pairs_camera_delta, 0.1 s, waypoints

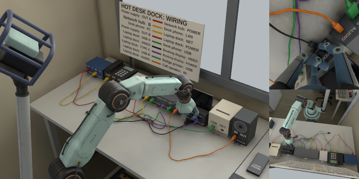R 264 142 1734, 20 65 73, 57 -68 46, 35, tips 0 28 102, 20 11 147, -21 14 149. Base. Camera 1179, -7 -81 -58

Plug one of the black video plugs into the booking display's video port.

position x=-1 y=+0 z=+1 rotation rx=-0.1 ry=-0.5 rz=-0.1 grip=-2 thumb thumb_x=+0 thumb_y=+0 thumb_z=+0 index index_x=+0 index_y=+0 index_z=+0 middle middle_x=+24 middle_y=+9 middle_z=-6 | base forward=+0 left=-1 turn_left=+0.0
